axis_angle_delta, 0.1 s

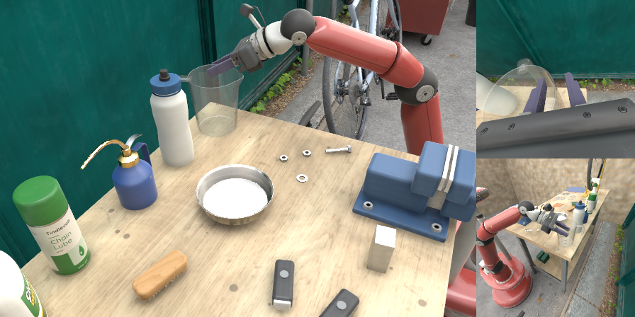R 611 279 1034, 83 26 -49, 27 -96 -6, 32. Camera 130 1006 1454, 39 -67 -63, -88 -48 -4

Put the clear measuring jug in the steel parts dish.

position: 0.0 0.0 0.0; gripper: 0.1
